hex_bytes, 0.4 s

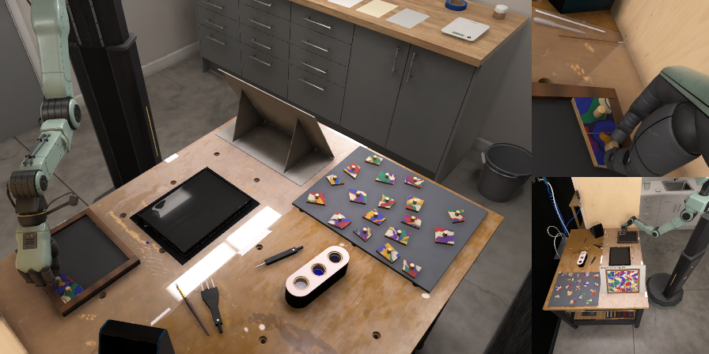R -559 986 640, 0 100 0, 10 0 -99, 0, tips 20 42 149, 22 70 150, 8 53 86, -13 49 77. Base. Camera 1027, 0 69 72, 100 0 0

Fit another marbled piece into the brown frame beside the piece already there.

8008017E8800800800EAC7FE7908017F387680180080080E8007FF80E800800800
